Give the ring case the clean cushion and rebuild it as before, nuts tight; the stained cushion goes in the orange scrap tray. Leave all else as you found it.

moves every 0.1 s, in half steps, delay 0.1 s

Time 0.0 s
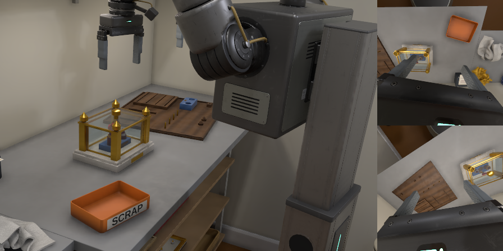C519 R503561627500600500440500420110e558487652 L457562536500600500441500420110e468454483

hold
R500504500 L500504500
R500512500e500512500 L500512500e500512500
R500524500e500526500 L500524500e502526499
R500536500e500538500 L500536500e502538499
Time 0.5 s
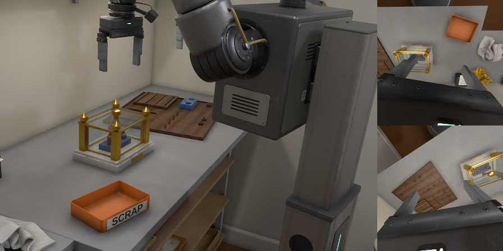C519 R503563627500600500440500420110e558488652 L457564536500600500441500420110e468455483

R500546500e500544500 L500546500e498544501
R500556500e499550503 L500556500e494548506
R500550500e499548503 L500550500e495546503
R500542500e500544500 L500542500e500542500
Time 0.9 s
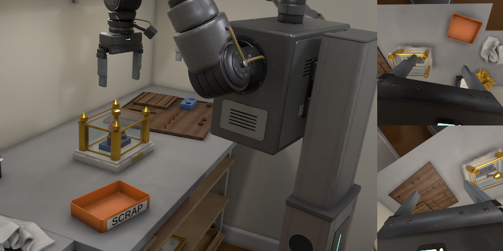C519 R503574627500600500440500420110e558498652 L457574536500600500440500420110e467464484

R500538500e500540500 L500538500e502540499
R502540499e500540500 L502540499e500540500
R502542499e500542500 L502542499e498542501
R500538500e502540499 L500538500e502540499
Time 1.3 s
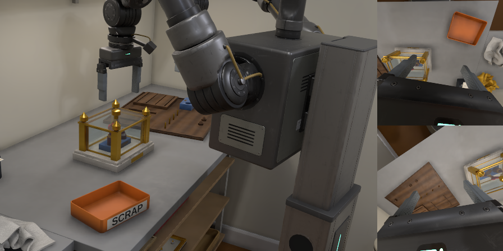C519 R503584627500600500440500420110e558509653 L457585536500600500440500420110e467476484

R500538500e502538499 L500538500e502540499
R500542500e500540500 L500542500e500542500
R500542500e500542500 L500542500e498542501
R500540500e500542500 L500540500e500542500
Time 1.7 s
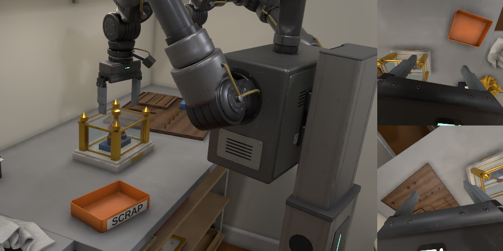C519 R503593627500600500440500420110e558518653 L457593536500600500441500420110e467485484

R500540500e500542500 L500540500e502540499
R500540500e500540500 L500538500e502540499
R500534500e501536497 L502534499e502538496
R500522500e502528496 L502524499e508532493
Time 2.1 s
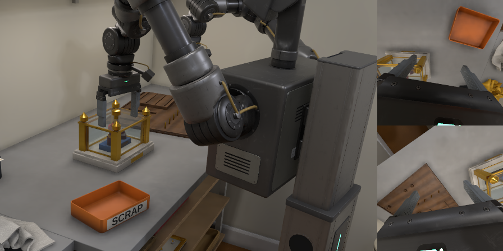C519 R503600627500600500440500420110e558525653 L457601536500600500441500420110e467491484

R502510499
L500502500
hold
hold
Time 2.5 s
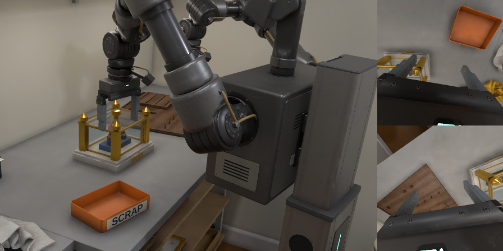C519 R503602627500600500440500420110e559529652 L457603536500600500441500420110e468495483

hold
hold
B500500497
B500500490
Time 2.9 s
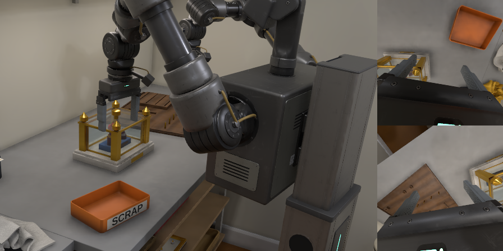C519 R503602627500600500440500420110e559529652 L457603536500600500440500420110e468495483

B500500482
B500500474
L502500503 B500500466
B500500458
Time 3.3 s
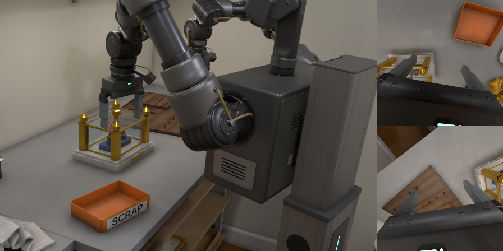C519 R510602631500600500435500424110e565529653 L459603543500600500436500423110e467495488

R501500502 B500500451
B500500445
R503500500 B500500440
R503500500 B500500434
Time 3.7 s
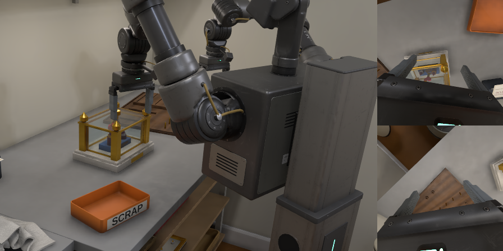C519 R528602639500600500424500435110e585529652 L464603560500600500425500434110e464495503

B500500428
L501500501 B500500425
B500500422
B500500420
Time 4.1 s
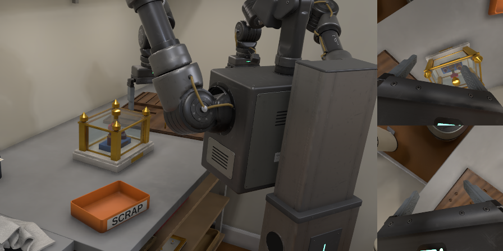C519 R556602645500600500412500453110e613529646 L476603582500600500412500452110e463495526

B500500418
B500500417
B500500416
B500500418
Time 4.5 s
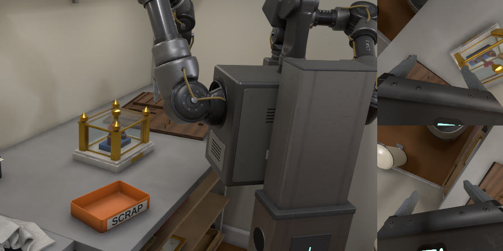C519 R588602644500600500403500476110e644529631 L495603603500600500403500475110e469495552

B500500420
B500500421
B500500423
B500500428
